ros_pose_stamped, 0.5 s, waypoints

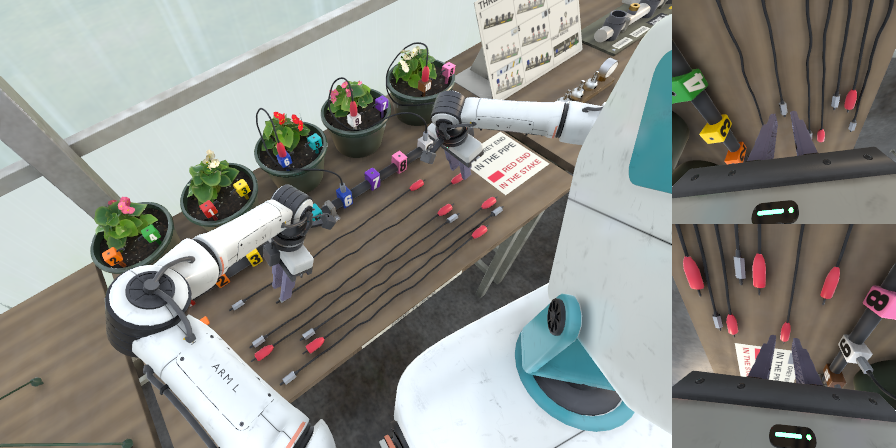R 572 -301 50, 6 -33 -94, 98 18 0, 30. L 472 244 51, -6 34 -94, -98 -18 0, 26. Base. Camera 72 192 813, 54 -14 -83, -41 -90 -12
right_pose: {position: {x: 0.5718, y: -0.3012, z: 0.0496}, orientation: {x: 0.631, y: 0.756, z: -0.110, w: 0.132}}
right_gripper: {position: 0.0303}
left_pose: {position: {x: 0.4724, y: 0.2438, z: 0.0508}, orientation: {x: -0.755, y: 0.632, z: 0.135, w: 0.110}}
left_gripper: {position: 0.0260}
base: {forward: 0.0000, left: 0.0000, turn_left: 0.000}

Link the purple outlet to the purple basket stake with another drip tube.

right_pose: {position: {x: 0.5720, y: -0.3025, z: 0.0125}, orientation: {x: 0.632, y: 0.756, z: -0.108, w: 0.132}}
left_pose: {position: {x: 0.4722, y: 0.2426, z: 0.0135}, orientation: {x: -0.755, y: 0.632, z: 0.134, w: 0.114}}
base: {forward: 0.0001, left: 0.0000, turn_left: 0.000}
